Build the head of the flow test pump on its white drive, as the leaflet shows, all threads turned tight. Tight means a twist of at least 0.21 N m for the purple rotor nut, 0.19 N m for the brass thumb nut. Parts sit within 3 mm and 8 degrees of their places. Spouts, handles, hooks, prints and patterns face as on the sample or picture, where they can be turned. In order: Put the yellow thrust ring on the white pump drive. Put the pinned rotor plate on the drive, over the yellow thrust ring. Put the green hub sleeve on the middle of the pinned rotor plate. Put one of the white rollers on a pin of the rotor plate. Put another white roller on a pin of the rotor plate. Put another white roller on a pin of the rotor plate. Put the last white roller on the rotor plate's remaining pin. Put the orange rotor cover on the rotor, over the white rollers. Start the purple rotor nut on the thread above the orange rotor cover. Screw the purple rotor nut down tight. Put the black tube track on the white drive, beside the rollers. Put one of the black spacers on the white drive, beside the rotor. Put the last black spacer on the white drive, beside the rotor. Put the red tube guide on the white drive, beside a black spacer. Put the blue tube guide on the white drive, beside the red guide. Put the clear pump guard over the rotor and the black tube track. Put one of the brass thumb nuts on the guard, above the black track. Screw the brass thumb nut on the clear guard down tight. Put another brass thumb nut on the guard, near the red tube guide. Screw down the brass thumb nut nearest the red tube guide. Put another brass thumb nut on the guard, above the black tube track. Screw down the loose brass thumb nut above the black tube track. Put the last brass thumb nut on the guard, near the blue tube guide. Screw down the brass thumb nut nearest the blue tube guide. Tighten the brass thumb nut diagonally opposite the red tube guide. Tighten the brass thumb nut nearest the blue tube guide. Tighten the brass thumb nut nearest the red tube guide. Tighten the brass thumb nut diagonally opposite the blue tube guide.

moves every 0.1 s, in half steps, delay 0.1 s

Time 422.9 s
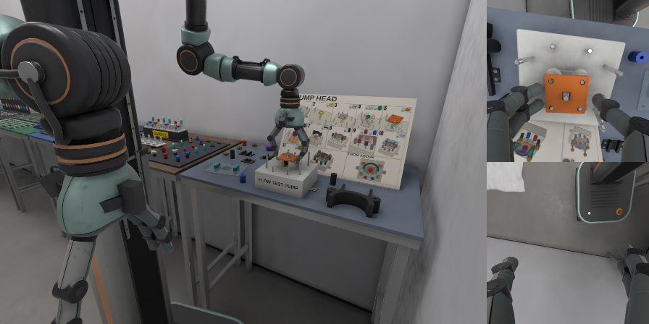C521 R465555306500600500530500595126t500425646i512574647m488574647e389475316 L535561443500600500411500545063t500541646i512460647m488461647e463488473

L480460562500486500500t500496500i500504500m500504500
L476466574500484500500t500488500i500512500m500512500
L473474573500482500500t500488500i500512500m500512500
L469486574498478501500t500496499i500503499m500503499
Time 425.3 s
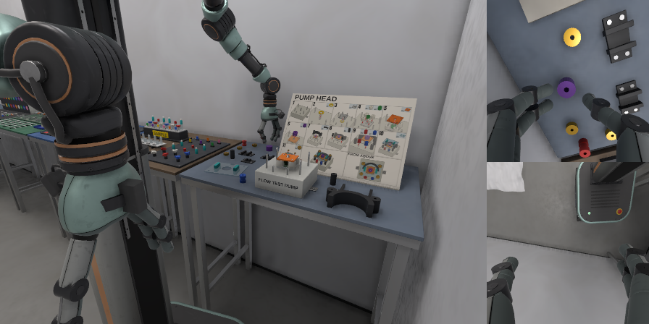C521 R465555306500600500530500595126t500425646i512574647m488574647e389475316 L530575531500600499420500440037t500528646i512473646m488473647e480459507

hold
L499500498
L499508498502500499500
L501518497
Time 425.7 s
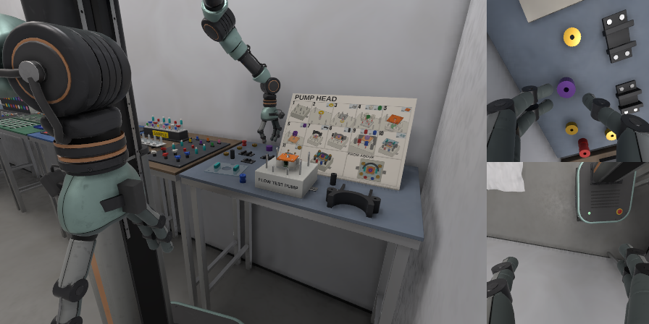C521 R465555306500600500530500595126t500425646i512574647m488574647e389475316 L530576531500600500420500440037t500528646i512473646m488473647e480460507

L501524497
L501528497
L501526497
L499520498t500496500i500503501m500505500
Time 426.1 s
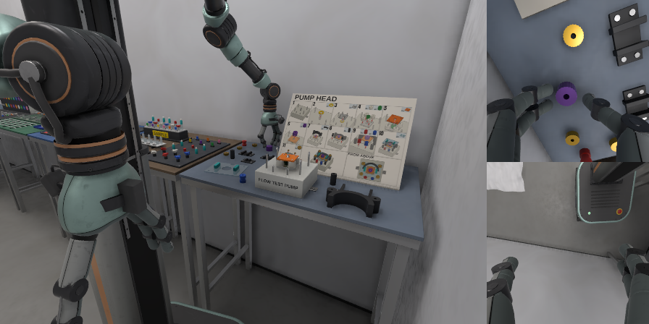C521 R465555306500600500530500595126t500425646i512574647m488574647e389475316 L530582530500600500420500440037t500528646i512473646m488473647e482467502

L498512501t500489500i500511501m500512500
Lt500497500i500502500m500502499
L501500497t500494498i500504498m500505498
Lt500490496i500507497m500509497
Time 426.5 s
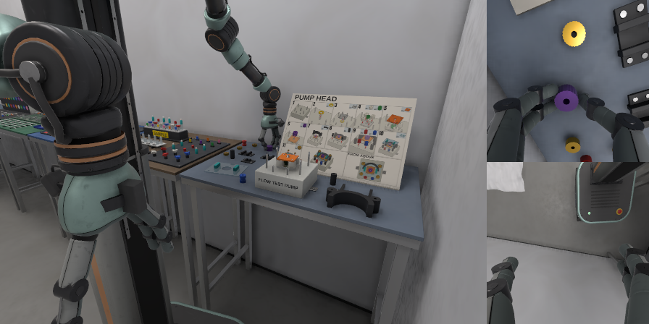C521 R465555306500600500530500595126t500425646i512574647m488574647e389475316 L530584531500600500420500440025t500521645i512479646m488479646e483469500

L499498498t500484494i500512496m500514496
Lt500486495
hold
Li500508498
L499494498t500492497i500505499m500509497
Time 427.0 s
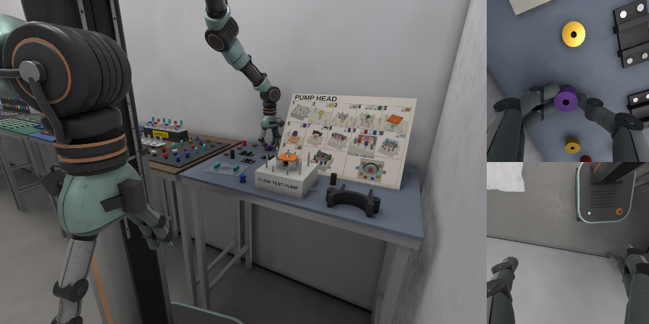C521 R465555306500600500530500595126t500425646i512574647m488574647e389475316 L530584531500600500420500440020t500519644i512482645m488481646e483469500

L495482496
L488470491500496500500
L462472474500486500500
L439478454500476500500
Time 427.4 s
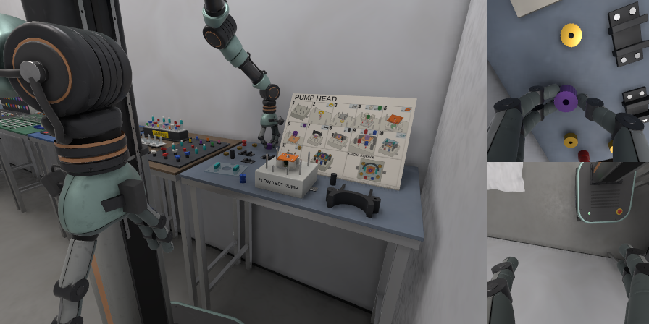C521 R465555306500600500530500595126t500425646i512574647m488574647e389475316 L528580529500600500421500438021t500519644i512482646m488481646e477462506

L442476439500470500500t500490497i500506498m500510497
L459468433500466500500
L478466434500466500500
L489464433498464501500
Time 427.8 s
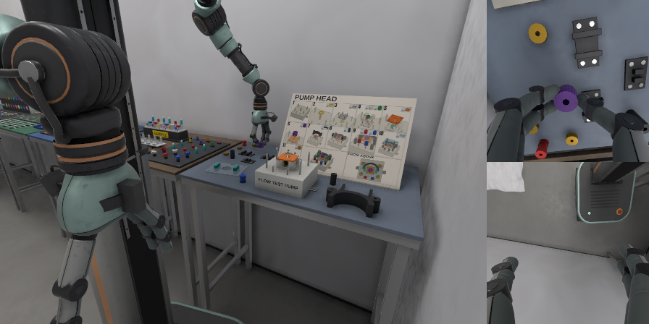C521 R465555306500600500530500595126t500425646i512574647m488574647e389475316 L517574516500600501437501422021t500519645i512482646m488481646e471450512

L499464434498464501500
L501462435498464501500
L502462436500464500500
L503462438500464500500
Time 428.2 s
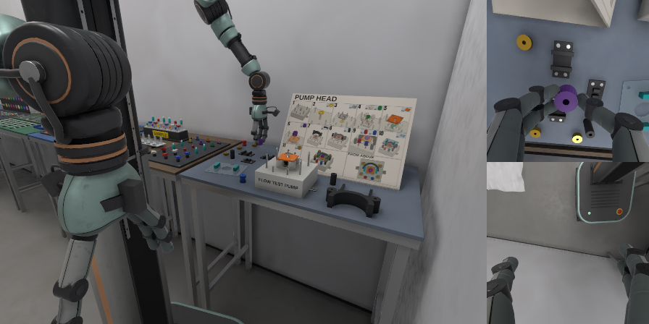C521 R465555306500600500530500595126t500425646i512574647m488574647e389475316 L517566502500600500459500409021t500519645i512482646m488481646e475442516

L502462436500464500500
L503464438500466500500
L507466436499466498500
L508468438498464501500
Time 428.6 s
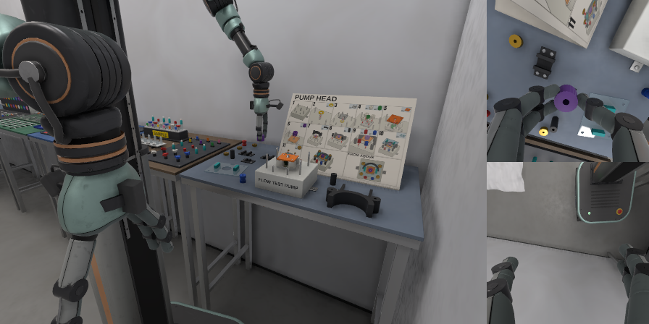C521 R465555306500600500530500595126t500425646i512574647m488574647e389475316 L518559489500600501484501401021t500519645i512482646m488481646e480437517

L511474438498464501500
L514478436500464500500
L515482438500466500500
L518486439500466500500
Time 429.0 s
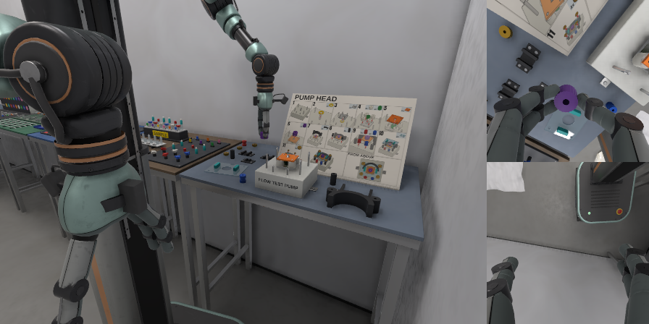C521 R465555306500600500530500595126t500425646i512574647m488574647e389475316 L521553475500600500511500401021t500519645i512482646m488481646e474446514

L521492437500466500500
L525496435500466500500
L529500437500466500500
L530502439500466500500
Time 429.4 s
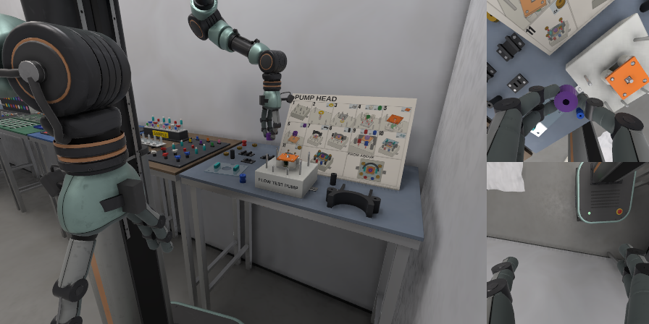C521 R465555306500600500530500595126t500425646i512574647m488574647e389475316 L526552462500600500536500407021t500519645i512482646m488481646e465466501

L530504436500466500500
L530504436500466500500
L530504439502466499500
L527506443502468499500
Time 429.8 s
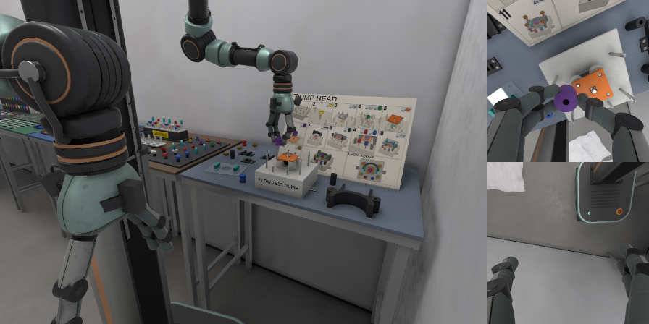C521 R465555306500600500530500595126t500425646i512574647m488574647e389475316 L533553448499600500559500419021t500519645i512482646m488481646e464483481

L517518462499478498500
L508526482499490498500
L501518495
L500506500500500500500
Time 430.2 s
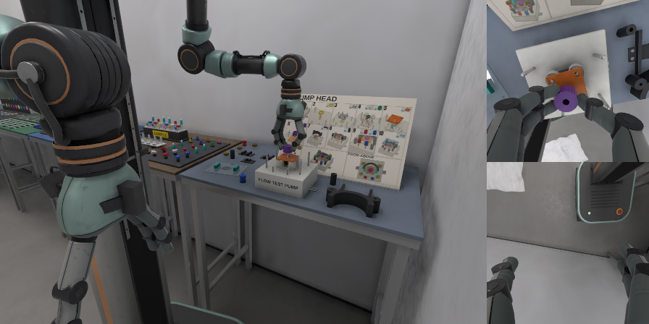C521 R465555306500600500530500595126t500425646i512574647m488574647e389475316 L536557441500600500569500428021t500519645i512482646m488481646e464488471

hold
hold
L500500500
L501500502
L501500502
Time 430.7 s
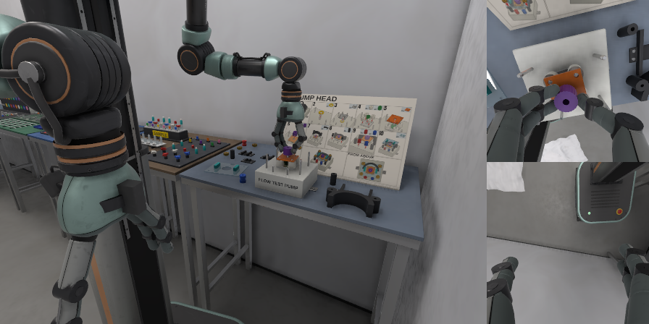C521 R465555306500600500530500595126t500425646i512574647m488574647e389475316 L537558441500600500569500428021t500519645i512482646m488481646e464488471

L501502502
L500504500
L500504500
L500504500
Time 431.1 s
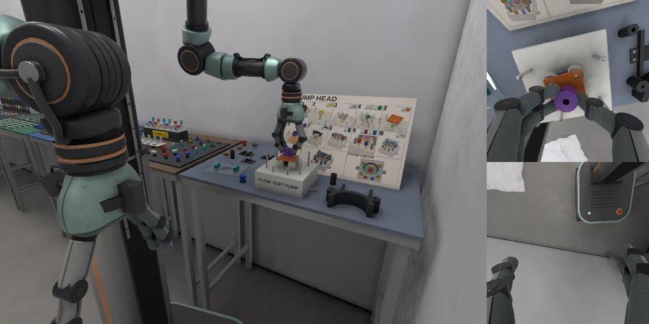C521 R465555306500600500530500595126t500425646i512574647m488574647e389475316 L537559441500600500569500428021t500519645i512482646m488481646e464489471

L498504501t500491497i500505499m500509497
Lt500490497i500506499m500510497
Lt500488496i500507498m500511497
Lt500486495i500508498m500512496
hold
L500502500500506500500t500485494i500509497m500513495
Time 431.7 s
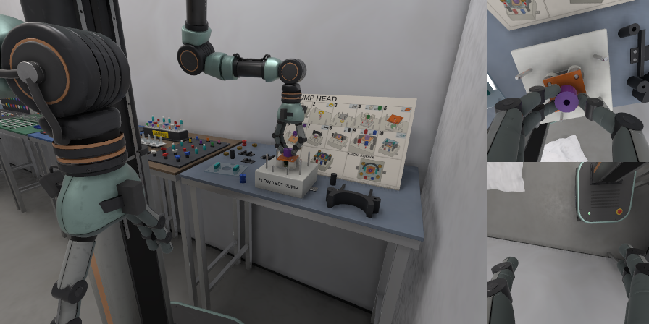C521 R465555306500600500530500595126t500425646i512574647m488574647e389475316 L537559441500600500569500428020t500519645i512483645m488481646e464489471

L500500500500544500500t500484493m500514495
L500500500500586500500
L497500499500604500500t500483493i500510496m500515495
L497500499500608500500t500485494i500509497m500514495
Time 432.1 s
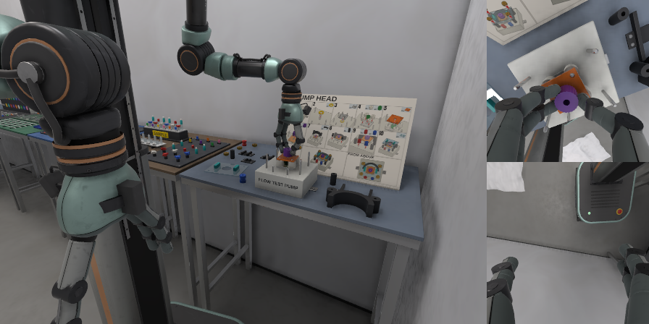C521 R465555306500600500530500595126t500425646i512574647m488574647e389475316 L537559441500600500534500406020t500519645i512483645m488481646e464489470

L498500501498608501500t500486495i500508498m500513496
L498500501498608501500t500488496i500506498m500511497
L498500501500608500500
L498500501500610500500t500486495i500508498m500512496
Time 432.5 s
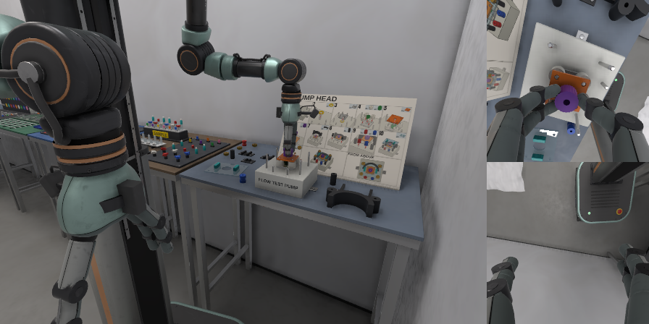C521 R465555306500600500530500595126t500425646i512574647m488574647e389475316 L536559441500600500457500410020t500519645i512483646m488481646e464489471

L498500501500610500500t500484494i500509497m500513495
L498500501500610500500t500489496i500506498m500510497
L499500503500608500500i500505498
L499500503500606500500
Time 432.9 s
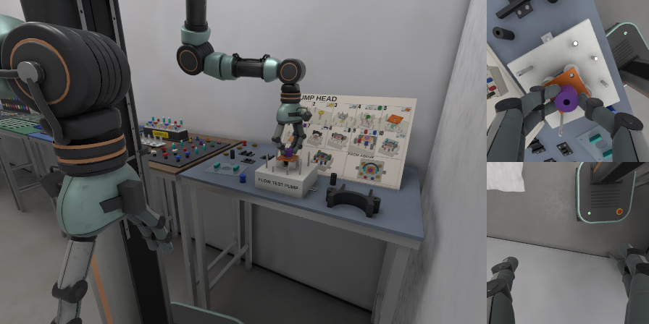C521 R465555306500600500530500595126t500425646i512574647m488574647e389475316 L536559441500600500405500470020t500519645i512483646m488481646e463488471

L499500503500608500500
L501500502500608500500t500488495i500507498m500511496
L501500502500608500500t500489496i500506498m500510496
L501500502500608500500
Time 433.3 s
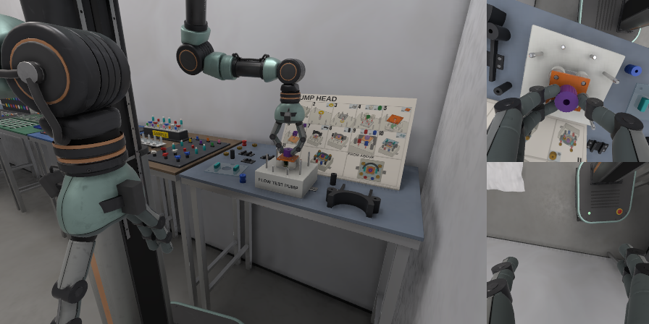C521 R465555306500600500530500595126t500425646i512574647m488574647e389475316 L536559442500600500412500548020t500519645i512482645m488481646e463488471

L501500502500608500500m500510497
L501500502500606500500t500488496m500511497
L503500501500606500500
L503500501500608500500
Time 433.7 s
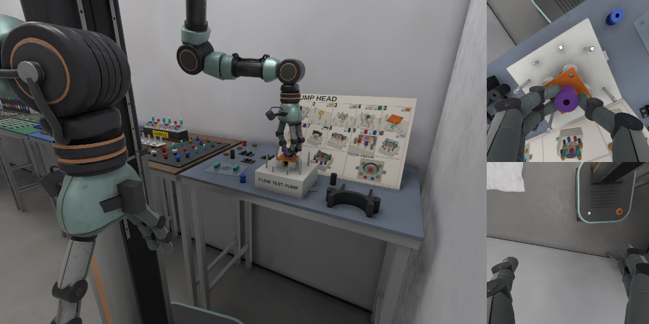C521 R465555306500600500530500595126t500425646i512574647m488574647e389475316 L536559442500600500473500596020t500519645i512482645m488481646e463488472

L503500501500608500500t500487495i500507498m500512496
L502500499500608500500t500485494i500508497m500513495
L502500499500608500500t500488495i500507498m500511496
L502500499500608500500t500489496i500506499
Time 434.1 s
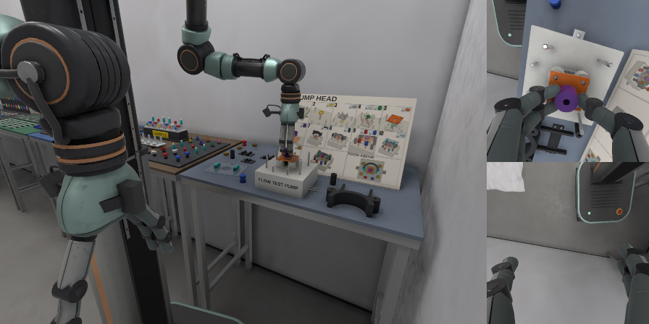C521 R465555306500600500530500595126t500425646i512574647m488574647e389475316 L536559442500600500550500586020t500519645i512483645m488481646e464488472

L502500499500610500500t500488495i500507498
L502500499500608500500t500489496i500507498
L501500497500606500500
L499500498500598500500t500491497i500505498m500508497
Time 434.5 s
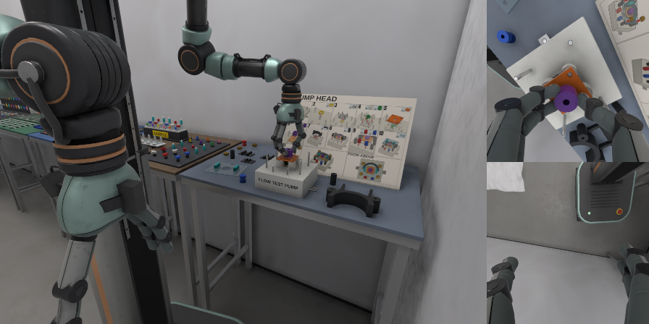C521 R465555306500600500530500595126t500425646i512574647m488574647e389475316 L537559442500600500597500523020t500519645i512482646m488481646e464488471

L499500498500564500500t500497499i500502499m500503499
Lt500501500i500499500m500499500
Lt500502500i500498500m500498500
Lt500503500i500497500m500497500
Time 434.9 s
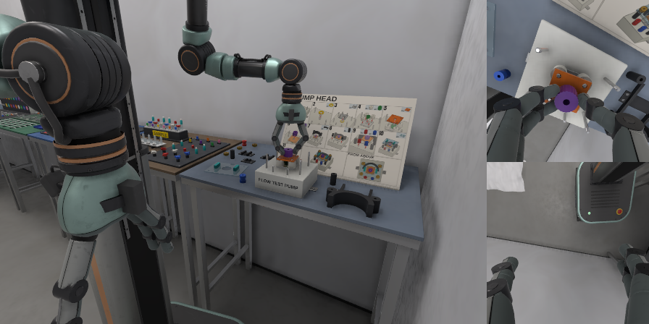C521 R465555306500600500530500595126t500425646i512574647m488574647e389475316 L537559442499600500599501486024t500521645i512481646m488480646e464489471

Lt500502500
Lm500499500
L500498500500494500500t500501500m500499500
L500500500500456500500i500499501
L501500502500414500500t500501500i500498501
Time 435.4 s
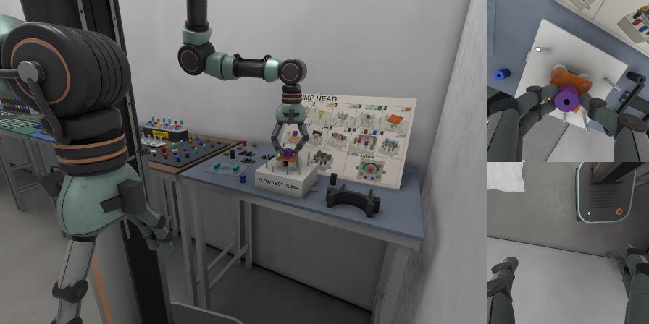C521 R465555306500600500530500595126t500425646i512574647m488574647e389475316 L537559441499600500600501492028t500523645i512479646m488477646e464489471

L499500503502394499500
L499500503502390499500
L498500501500388500500
L498500501500388500500
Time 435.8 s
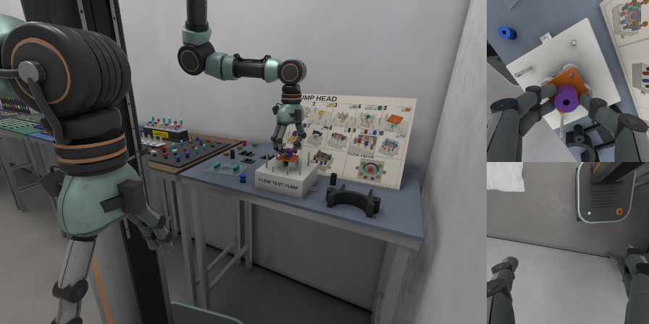C521 R465555306500600500530500595126t500425646i512574647m488574647e389475316 L537559442500600500577500564030t500524645i512477646m488477646e464488471

L498500501500390500500
L498500501500388500500
L498498501500388500500
L498498501500390500500
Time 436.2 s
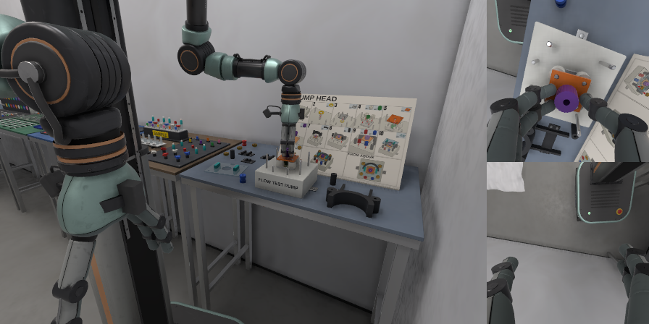C521 R465555306500600500530500595126t500425646i512574647m488574647e389475316 L536560442500600500504500600030t500524645i512477646m488477646e464488471

L497498499500392500500
L497500499500392500500
L497500499500388500500
L497498499500390500500
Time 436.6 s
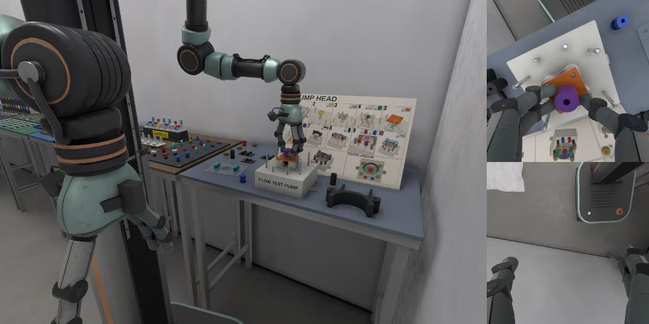C521 R465555306500600500530500595126t500425646i512574647m488574647e389475316 L536560442500600500430500571030t500524645i512477646m488477646e464488471

L499498498500392500500
L499500498500390500500
L501500497500390500500
L501498497500390500500
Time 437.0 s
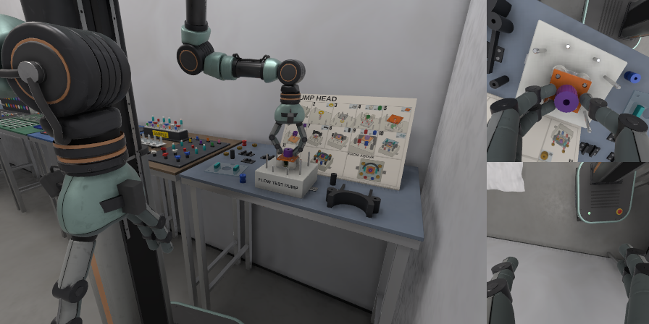C521 R465555306500600500530500595126t500425646i512574647m488574647e389475316 L536560442500600500400500497030t500524645i512477646m488477646e463488471

L500498500500390500500
L500498500500392500500
L500500500500392500500
L501500497500390500500
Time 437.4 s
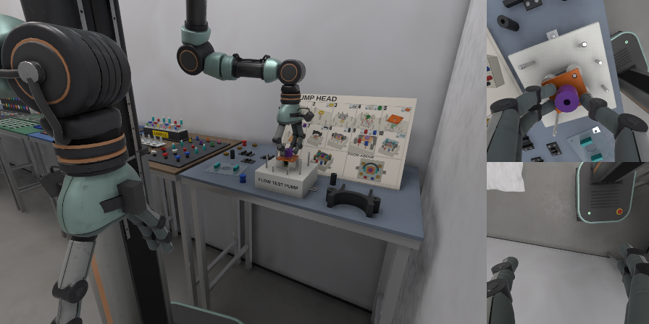C521 R465555306500600500530500595126t500425646i512574647m488574647e389475316 L536559441500600500434500425030t500524645i512477646m488477646e464488471

L502500499500390500500
L502498499500392500500
L502498499500390500500
L500498500500390500500
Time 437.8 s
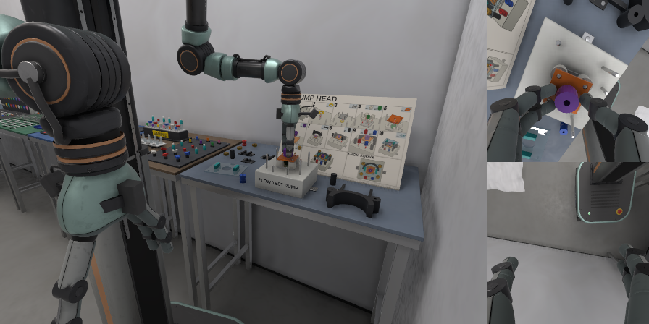C521 R465555306500600500530500595126t500425646i512574647m488574647e389475316 L536559441500600500510500401030t500524645i512477646m488477646e464489471

L501500502500390500500
L501500502500398500500t500496500i500504500m500503500
L501498502500438500500t500495500i500505500m500504500
L500498500500484500500i500505500m500504500
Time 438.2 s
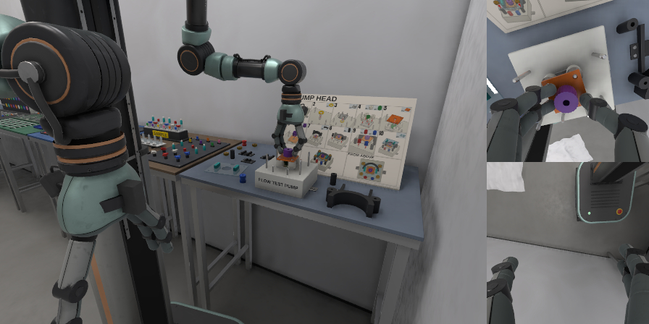C521 R465555306500600500530500595126t500425646i512574647m488574647e389475316 L537559441500600500576500435026t500522645i512479647m488478646e464489471

L499500498500542500500i500501500m500501500
L497500499500588500500t500492497i500506498m500506498
L497500499500606500500t500486494i500511496m500511496
L497498499500610500500i500510496
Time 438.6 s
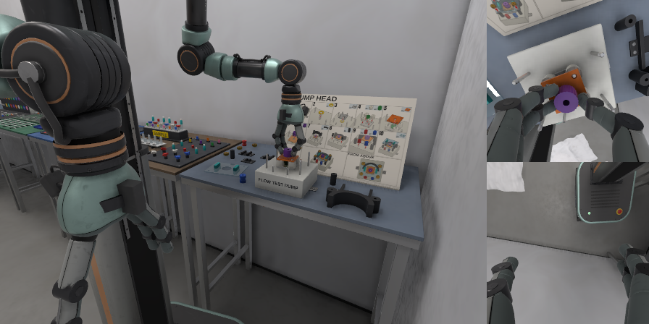C521 R465555306500600500530500595126t500425646i512574647m488574647e389475316 L537560441500600500545500411021t500519645i512482646m488480646e464489471

L498498501500610500500t500486495i500510497m500511497
L498498501500612500500
L498498501500610500500
L498498501500610500500m500510497
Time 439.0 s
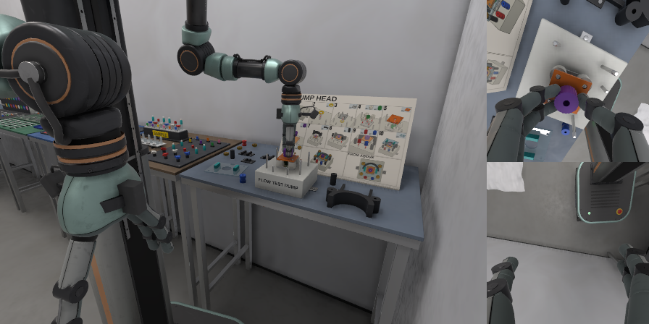C521 R465555306500600500530500595126t500425646i512574647m488574647e389475316 L536560441499600500465500406020t500519645i512483646m488481646e464489470

L498498501499608498500
L499498503499608498500t500488495i500508497m500509497
L499498503500608500500t500489496
L499498503500610500500t500488495
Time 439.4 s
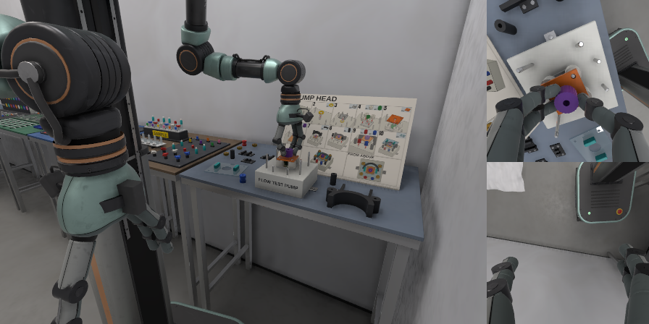C521 R465555306500600500530500595126t500425646i512574647m488574647e389475316 L536560441500600500408500461020t500519645i512482646m488481646e463488471

L499498503500612500500t500486495i500509497m500510497
L499498503500610500500t500489496i500507498m500508498
L501498502500610500500
L501498502500610500500
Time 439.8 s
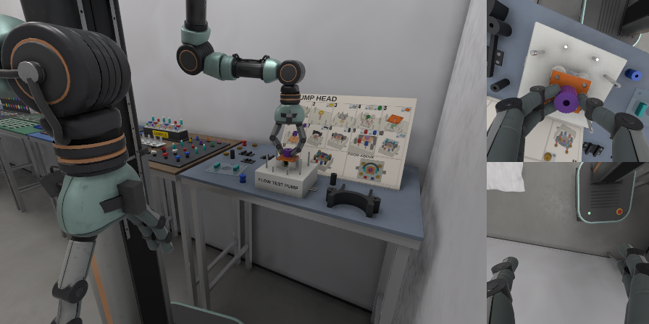C521 R465555306500600500530500595126t500425646i512574647m488574647e389475316 L536560442500600500409500542020t500519645i512482646m488481646e463488471

L501498502500610500500
L501498502500610500500
L503498501500612500500
L503498501500608500500t500490497
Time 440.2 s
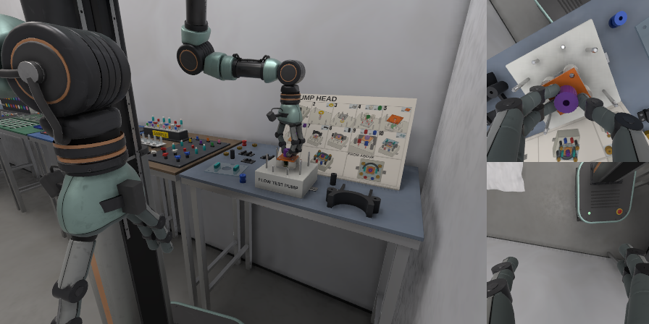C521 R465555306500600500530500595126t500425646i512574647m488574647e389475316 L536560442500600500469500595021t500519645i512482646m488481647e464488471

L503498501500610500500
L502498499500610500500i500507498m500508498
L502498499500610500500t500491497m500507498
L502500499500610500500i500506498
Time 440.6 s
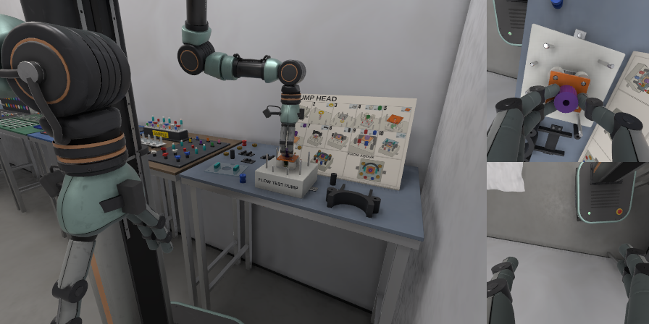C521 R465555306500600500530500595126t500425646i512574647m488574647e389475316 L536560442500600500548500588021t500519645i512482647m488481647e464488471

L502500499500610500500t500492497
L501498497500608500500m500506498
L501498497500610500500t500493497i500505498
L499500498500604500500t500494498i500504498m500504498
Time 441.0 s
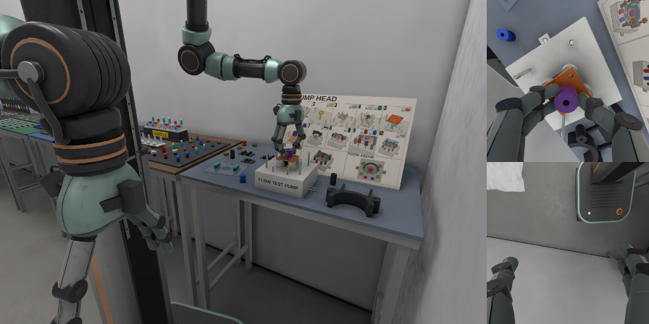C521 R465555306500600500530500595126t500425646i512574647m488574647e389475316 L537560442500600500597500525021t500519645i512482647m488480647e464489471

L499498498499566498500t500498500i500501500m500502500
Lt500501500i500499500m500499500
Lt500502500i500498500m500498500
Lt500503500i500497500m500497500
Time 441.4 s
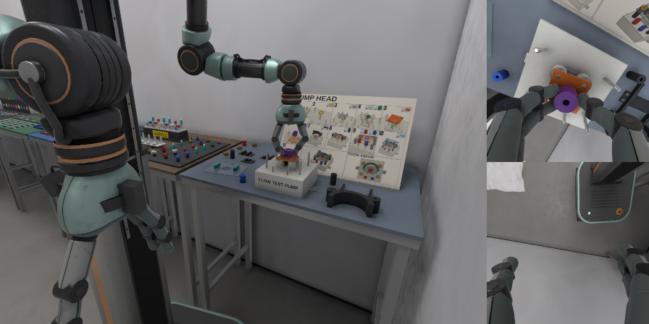C521 R465555306500600500530500595126t500425646i512574647m488574647e389475316 L537560441500600500599500486024t500521646i512480647m488479647e464488471

L500500500t500503500i500497500m500497500
Lm500498500
L500500500500492500500
L498498501500454500500t500501500i500499500
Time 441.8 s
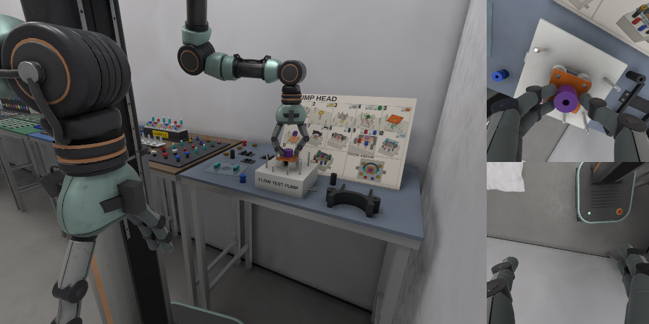C521 R465555306500600500530500595126t500425646i512574647m488574647e389475316 L537560441500600500599500488030t500524646i512477647m488476647e464489471

L499498503500414500500
L499500503501394502500
L498500501501390502500
L498498501500390500500
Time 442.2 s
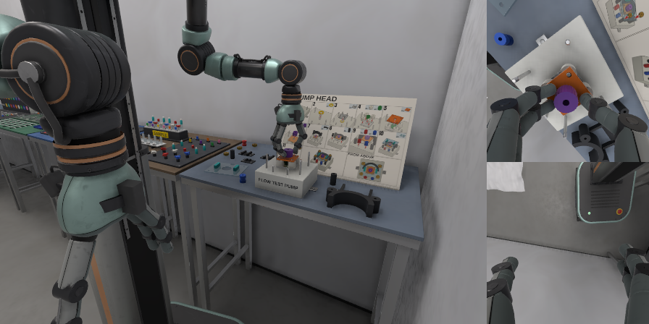C521 R465555306500600500530500595126t500425646i512574647m488574647e389475316 L537560442500600500583500556031t500524646i512477647m488476647e464489471

L498498501499388498500
L498500501500390500500
L498500501500388500500
L498498501500390500500
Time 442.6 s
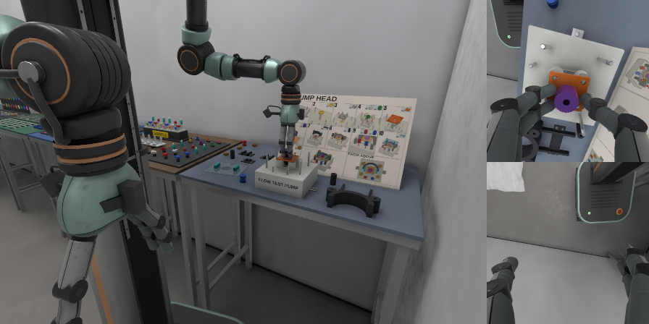C521 R465555306500600500530500595126t500425646i512574647m488574647e389475316 L537560442500600500514500599031t500524646i512477647m488476647e464488471

L497498499500392500500
L497500499500390500500
L497500499500390500500
L497498499500390500500
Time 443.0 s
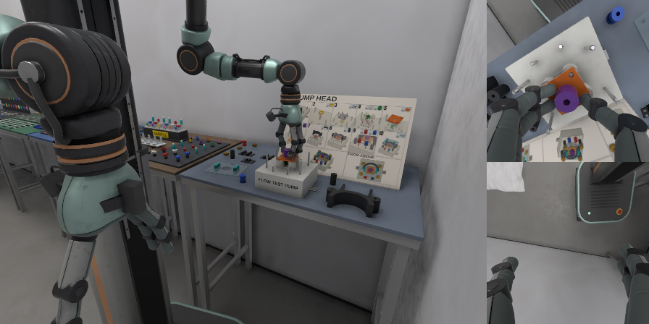C521 R465555306500600500530500595126t500425646i512574647m488574647e389475316 L536560442500600500439500579031t500524646i512477647m488476647e463488471

L499498498500388500500
L499500498500390500500
L499500498500390500500
L499498498500388500500
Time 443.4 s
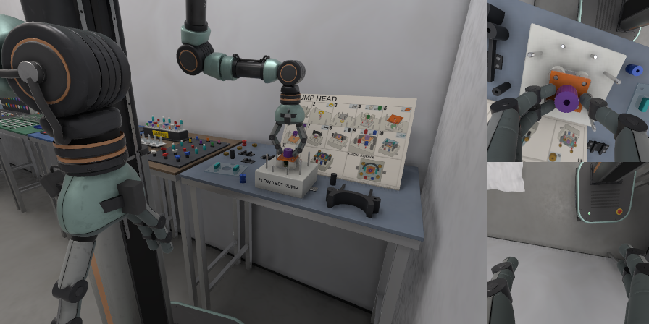C521 R465555306500600500530500595126t500425646i512574647m488574647e389475316 L536560442500600500400500508031t500524646i512477647m488476647e463489471

L501498497500390500500
L501498497499388498500
L500500500499390498500
L500500500500390500500
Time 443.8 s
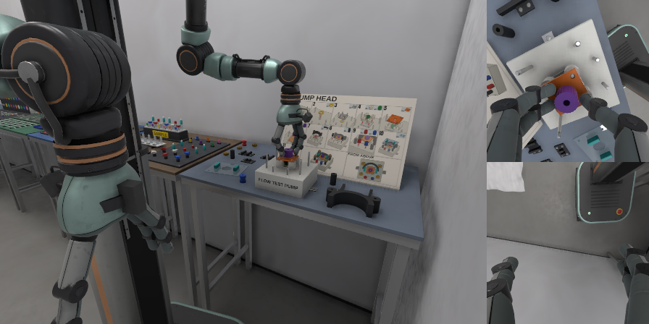C521 R465555306500600500530500595126t500425646i512574647m488574647e389475316 L536560441500600500427500432031t500524646i512477647m488476647e463489470

L500500500500390500500
L502498499500392500500
L502498499500390500500
L503498501500392500500
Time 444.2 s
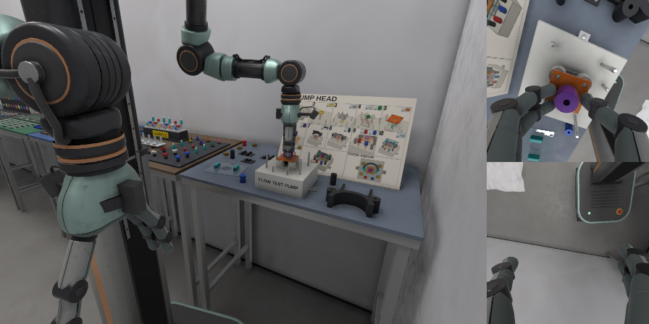C521 R465555306500600500530500595126t500425646i512574647m488574647e389475316 L536560441500600500499500400031t500524646i512477647m488476647e464489470

L501500502500388500500
L501500502500390500500
L500498500500398500500t500495500i500505500m500505500
L500498500500434500500
